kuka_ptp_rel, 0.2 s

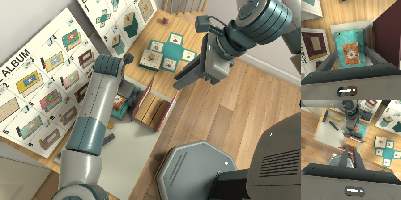R joints 105 27 -74 133 -85 94 92, 450 -41 266, 30 16 -94, 29 -95 -7, 20. L joints 80 20 -84 90 -97 82 -16, 634 4 30, 2 -17 -98, -100 -8 0, 109. Torso joints 634. Base. Camera 433 277 732, 11 -42 -90, -86 -50 13

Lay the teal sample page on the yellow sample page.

L: PTP_REL {A1 -0.05, A2 -0.04, A3 -0.03, A4 -0.04, A5 0.00, A6 -0.02, A7 0.01}
L: GRIP(120.3)
